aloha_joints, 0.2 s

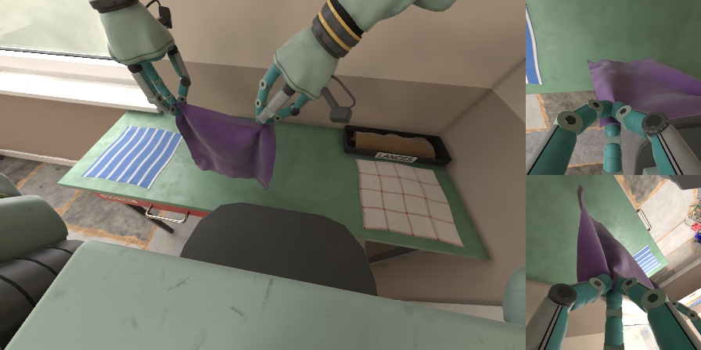R joints 118 26 -89 114 -80 69 142, 377 58 1024, 0 54 -84, -31 80 51, 0, tips 0 -10 148, 3 5 149, -6 4 148. L joints 129 55 -97 116 -95 117 -36, 376 237 1027, 0 -14 -99, 50 -86 12, 0, tips 0 4 148, 6 -4 148, -8 -6 148. Torso joints 219. Base. Head 10 56. Camera 95 13 1243, 55 10 -83, 17 -99 0
[2.246, 0.952, -1.697, 2.018, -1.651, 2.034, -0.623, 0.00, 0.000, 0.004, 0.148, 0.006, -0.004, 0.148, -0.008, -0.006, 0.148, 2.058, 0.447, -1.559, 1.997, -1.401, 1.197, 2.482, 0.00, 0.000, -0.010, 0.148, 0.003, 0.005, 0.149, -0.006, 0.004, 0.148, 0.219, 0.000, 0.000, 0.000, 0.173, 0.976]

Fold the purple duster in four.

[2.247, 0.952, -1.697, 2.018, -1.651, 2.035, -0.624, 0.36, 0.000, -0.029, 0.123, -0.032, 0.018, 0.109, 0.031, 0.018, 0.111, 2.059, 0.447, -1.559, 1.996, -1.400, 1.198, 2.480, 0.35, 0.000, 0.024, 0.124, -0.034, -0.019, 0.108, 0.031, -0.018, 0.111, 0.219, 0.000, 0.000, 0.000, 0.172, 0.976]
